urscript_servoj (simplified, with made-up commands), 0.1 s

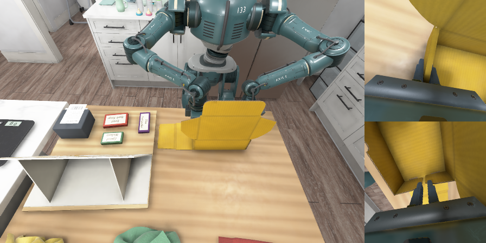R joints 82 26 -92 87 82 -84 -32, 495 -99 77, 1 -1 -100, 100 5 1, 13. L joints 89 32 -117 109 48 -66 99, 482 122 27, 47 4 -88, 9 -100 0, 9. Torso joints 442. Base. Camera 954 -128 660, -64 -4 -77, -7 100 2
right: servoj([1.4316, 0.4604, -1.6071, 1.5177, 1.4388, -1.4698, -0.5542])
right: rq_move(225)
left: servoj([1.5505, 0.5501, -2.0408, 1.9083, 0.8447, -1.1453, 1.7254])
left: rq_move(233)
set_torso([0.442])
set_base([0.000, 0.000, 0.0000])

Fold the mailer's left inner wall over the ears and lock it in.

right: servoj([1.4157, 0.4538, -1.6167, 1.4946, 1.4414, -1.4641, -0.5689])
right: rq_move(221)
left: servoj([1.5130, 0.5380, -2.0514, 1.8787, 0.8170, -1.1247, 1.7370])
left: rq_move(237)
set_torso([0.440])
set_base([0.000, 0.000, -0.0001])
